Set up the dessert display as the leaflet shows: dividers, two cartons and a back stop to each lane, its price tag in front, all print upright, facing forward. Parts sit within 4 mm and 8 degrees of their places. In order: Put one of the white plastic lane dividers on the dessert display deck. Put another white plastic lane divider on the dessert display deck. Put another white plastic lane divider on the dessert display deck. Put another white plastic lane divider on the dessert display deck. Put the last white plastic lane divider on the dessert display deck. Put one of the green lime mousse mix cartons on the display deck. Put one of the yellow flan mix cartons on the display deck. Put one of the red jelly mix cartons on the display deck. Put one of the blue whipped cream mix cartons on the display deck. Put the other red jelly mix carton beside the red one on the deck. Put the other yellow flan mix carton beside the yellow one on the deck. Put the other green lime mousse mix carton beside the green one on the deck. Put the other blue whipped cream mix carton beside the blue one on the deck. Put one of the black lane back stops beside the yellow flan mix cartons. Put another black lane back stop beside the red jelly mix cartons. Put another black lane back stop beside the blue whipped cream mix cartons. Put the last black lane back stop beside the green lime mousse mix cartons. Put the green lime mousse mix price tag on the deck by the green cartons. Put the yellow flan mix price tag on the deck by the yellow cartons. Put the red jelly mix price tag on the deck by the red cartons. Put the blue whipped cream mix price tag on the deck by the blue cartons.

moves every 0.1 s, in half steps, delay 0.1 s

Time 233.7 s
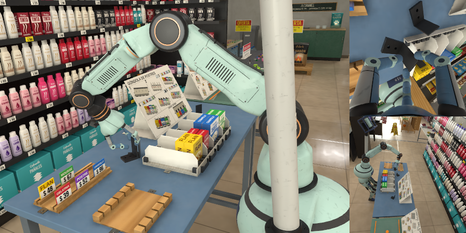C521 R458611488548583530570444544035t500479643i526510646m474510646e500515450

R588448567496556509500
R593466571498560506500
R594476571497562501500
R594480571497562497500
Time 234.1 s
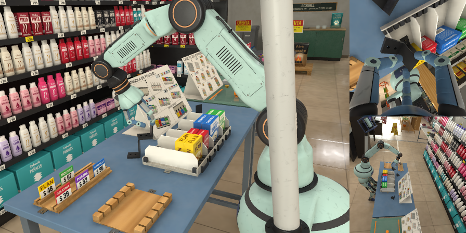C521 R478597502550586506586450510035t500479643i525510646m474510646e515505461

R594488571498562493500
R591502570497558490500
R576524558497548490500
R559548542499536491500
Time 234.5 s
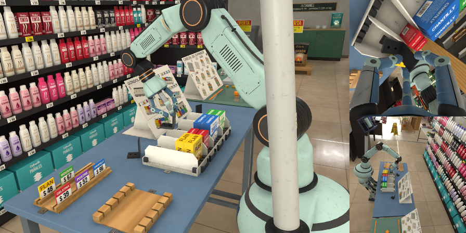C521 R498596517551584481580446473035t500479643i525510646m474510646e521508474

R534570524501520492500
R512580509
R502574501
R501558498
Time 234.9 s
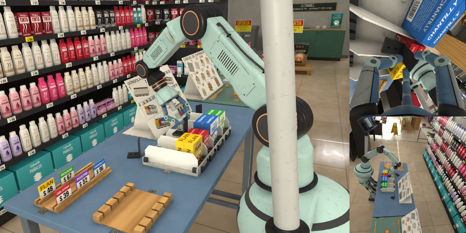C521 R504609521552582474573442464035t500479643i525510646m474510646e520514480

R501532498
R498510499
hold
hold
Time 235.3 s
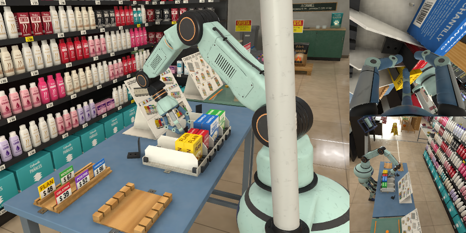C521 R504617521552582474573442464035t500479643i525510646m474510646e518517482

hold
R502502501500502500500
R506506502501502498500
R509512499
R510512495
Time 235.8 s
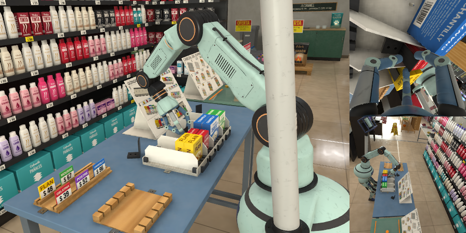C521 R505618521552581474573442463035t500479643i525510646m474510646e518517482

R508508497
R503504499
R500508500
R500512500
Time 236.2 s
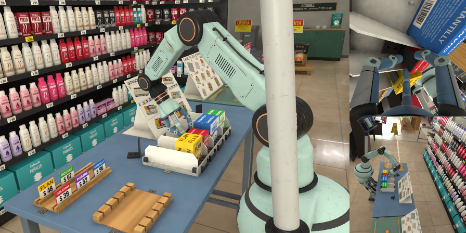C521 R506620520552581474572442463035t500479643i525510646m474510646e518518483

R500510500
hold
hold
hold
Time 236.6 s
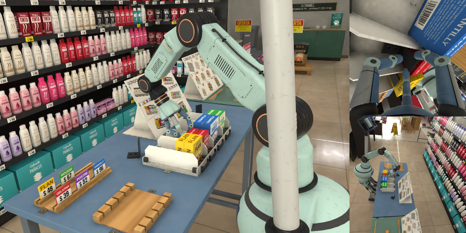C521 R506622520552581474572442463035t500479643i525510646m474510646e517518483

hold
R500510500
R500518500t500499500i489498496m511497496
R497514501t500497502i492499498m508499498
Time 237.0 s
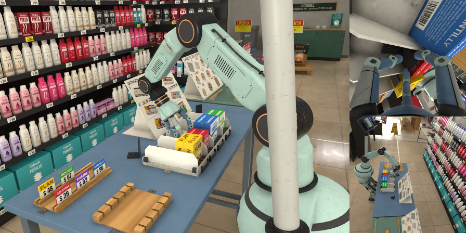C521 R506623520552581474572442463035t500479643i525510645m474510646e517519484

Rt500492503i499503500m501503500
R496500500t500489503i503506501m497506501
R495500502i504506501m497506501
R494498504i503506501m497506501
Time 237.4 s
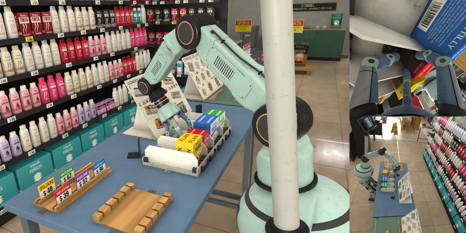C521 R505624521552581474572442463047t500469646i528514646m472515647e516520484

R494494504t500498500m498503500
R492486503i500501500m499501500
R490474505
R487454506m500499500
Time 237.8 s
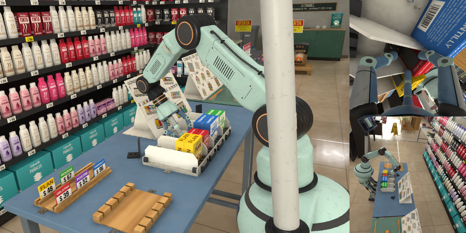C521 R504622521552581474572442463052t500467646i529517647m471518647e516520484

R483440506t500495500i504502500m496502500
R464446499500492500500
R438462493499482502500
R406484487499474502500
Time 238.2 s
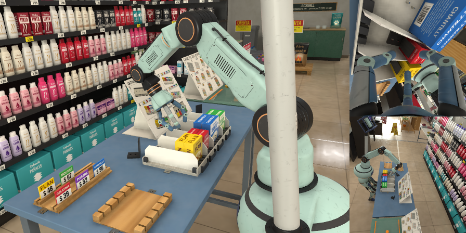C521 R496610522553582478575443468060t500462646i533519647m467519647e515518480

R383498482499466502500
R371508477499462502500
R373512478500462500500
R387518481501466498500
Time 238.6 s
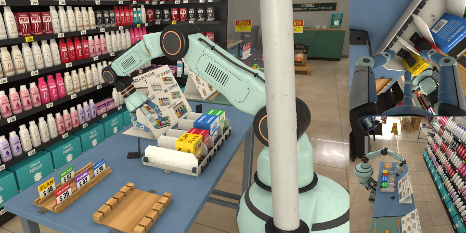C521 R469610518556582492582443489061t500462646i533519647m467519647e501531476

R405524484501472498500
R442536490500482500500
R475542497500492500500
R494530500
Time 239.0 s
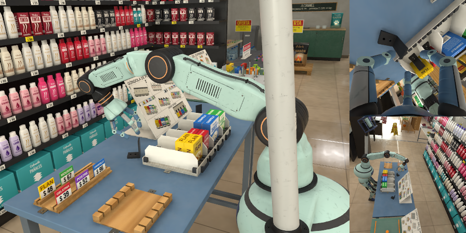C521 R455617516558582501582442501061t500462646i533519647m467519647e492545473

hold
hold
hold
R501516498499498502500
R504530495
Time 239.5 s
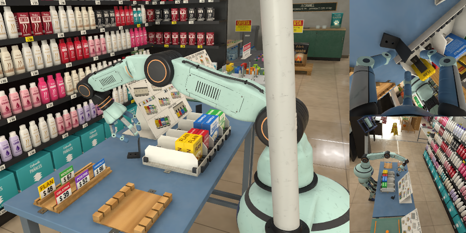C521 R455619516558582501582442501061t500462646i533519647m467519647e491546473

R504536495
R501534498t500506500i494497500m505497500
R500522500t500512500i489494500m511494500
R500510500t500512500i489494500m511494500
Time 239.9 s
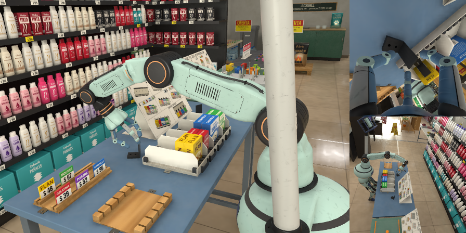C521 R456626516557582501582443502059t500463646i532519647m467519647e491547474

R500504500t500502500i497498499m503498499
R500504500t500502499i494496497m506496497
Rt500505497i489494495m511494495
R502502501t500507497i487493495m512493495
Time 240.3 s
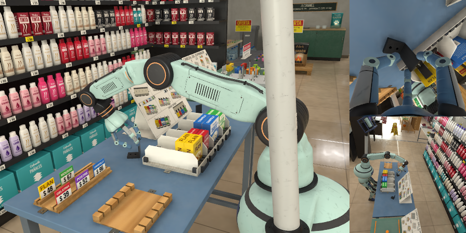C521 R456627516557582501582443502042t500472646i526514646m474514646e491548474

R504502501i488494496
hold
R503502499
R504500500
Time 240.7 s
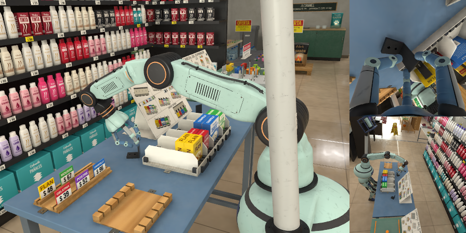C521 R456627516557582501582443502036t500478643i525511645m474511645e491547474

R502480501
R502454501
R504422501
R512400507500502500500
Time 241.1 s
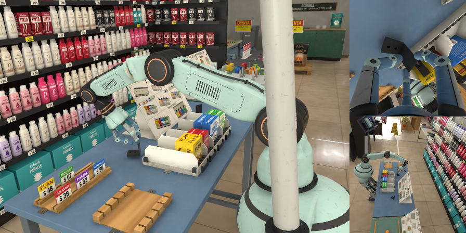C521 R457620516557582501582443502035t500478643i525509645m474510645e493542473

R544406524500510500500
R577428539499518502500
R600454552499524502500
R609472556500528500500
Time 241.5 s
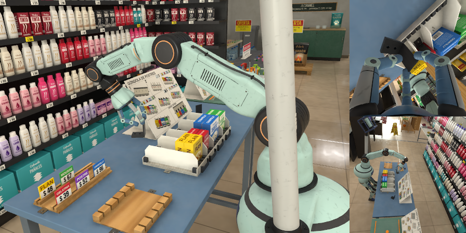C521 R468602521556583496583444494035t500479643i525509645m474510645e504527476

R611486556500528500500
R611492556500526500500
R615496558499526497500
R611500556499526497500
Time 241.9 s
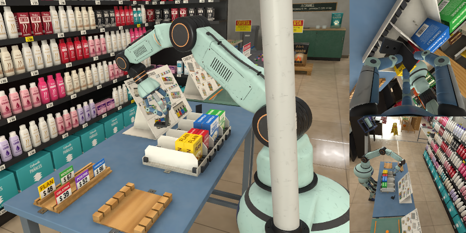C521 R490600531553583486581445479035t500479643i525509645m474510645e513520481

R599514550499524497500
R583528541501520496500
R554550528501512496500
R528568515501506498500
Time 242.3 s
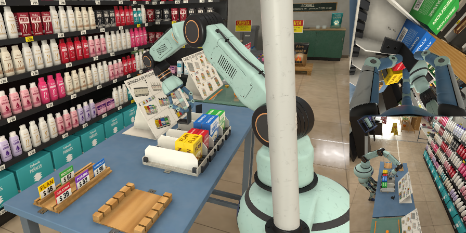C521 R512603542551582476575443466035t500479643i525509645m474510645e523520489

R511566504
R502552501
R498528499
R498508499
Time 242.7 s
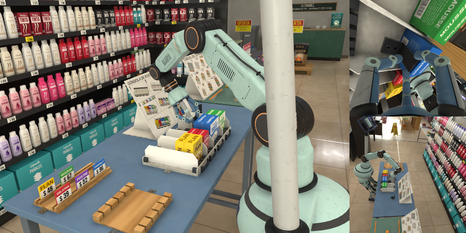C521 R515617544552582474573442463035t500479643i525509645m474510645e523526494

R500500500
hold
hold
R503504499499498497500
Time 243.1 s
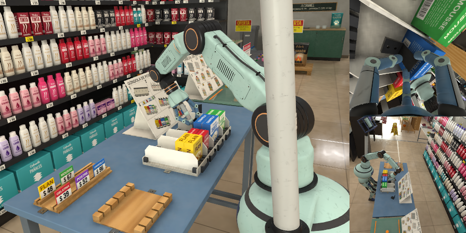C521 R515617544551582474573443463035t500479643i525509645m474510645e523526494

R506508496500498496500
R509512495
R510512495
R508508497
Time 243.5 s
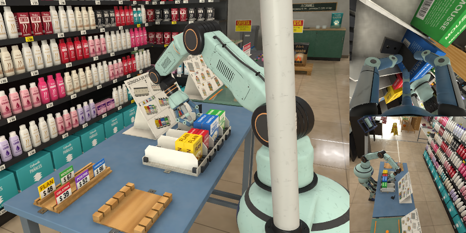C521 R516618543553581475572441464035t500479643i525509645m474510645e522526494

R503504499
R500508500
R500514500
R500510500
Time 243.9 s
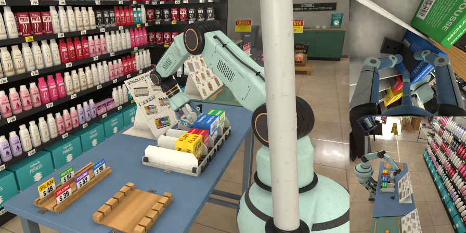C521 R517621543553581475572441464035t500479643i525509645m474510645e522527494

hold
hold
hold
R500510500
R500518500i490498497
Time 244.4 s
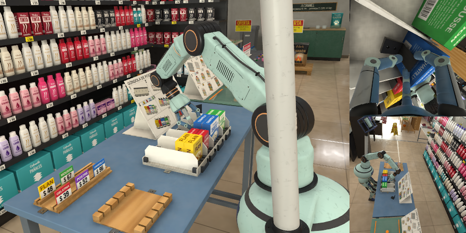C521 R517622543553581475572441464035t500479643i525509645m474510645e522527495

R497514501t500497501i493500498m508499498
Rt500492502i499503500m501503500
R497500501t500489503i504506501m497505501
R495500502t500491502i504506501m497506501
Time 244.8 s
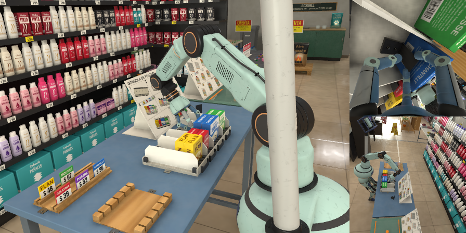C521 R517624543553581475572441464040t500473645i526511646m473512645e522528495

R494498504i503506501m498506501
R494494504
R492484503i500501500m499501500
R490474505m500499500
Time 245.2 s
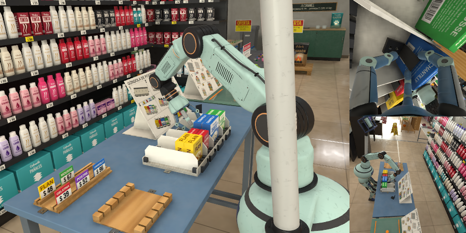C521 R516623543553581475572441464052t500467646i529517647m471518646e521529495

R487454506
R488440508499498502500t500495500i504502500m496502500
R496446520496486509500
R505460536493470519500
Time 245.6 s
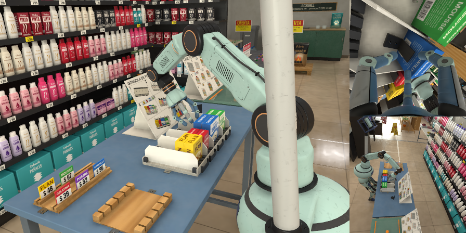C521 R513614545553581475573442465053t500466646i530517647m470517646e522526494

R513478550490454526500
R515494555488446530500
R518500559490442531500
R517500560495438530500
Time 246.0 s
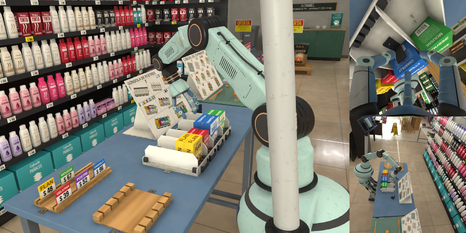C521 R515609555544589484589455493061t500462646i533519647m467519646e527522494

R517500560496438526500
R518500559499438525500
R517502560501436524500
R517502560505434521500
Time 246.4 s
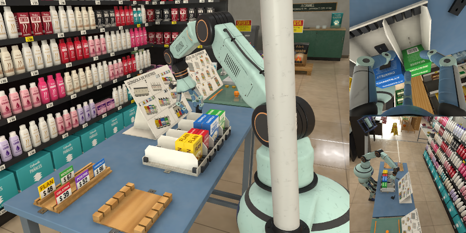C521 R519609570526597500588476542061t500462646i533519647m467519646e535518495

R516502558508434518500
R518502559509434516500
R517502560512434513500
R517502560515434510500
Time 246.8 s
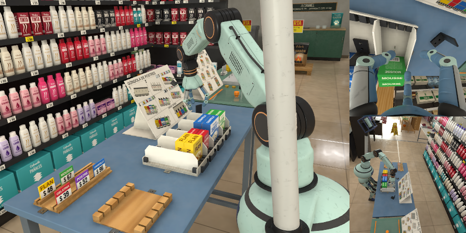C521 R523610583510599514560483578061t500462646i533519647m467519646e541517497

R518502559518434509500
R518504559520436508500
R517504560524436505500
R517504560525436501500
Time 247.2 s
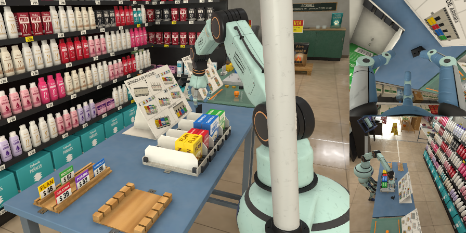C521 R526610597493595529518473594061t500462646i533519647m467519646e547519500

R516506558528438500500
R518510559531438497500
R517514560534440496500
R515522555534446496500
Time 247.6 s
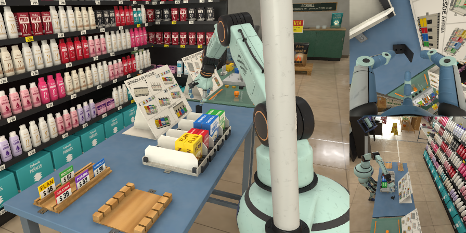C521 R529611610478588542475453585061t500462646i533519647m467519646e552524505

R510532536523464496500
R505540515512484498500
R500528504504494500500
hold
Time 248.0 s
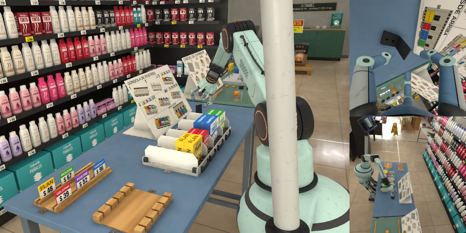C521 R531618617470582548457443570061t500462646i533519647m467519646e555529509

hold
hold
R499516497499500502500
R497530497
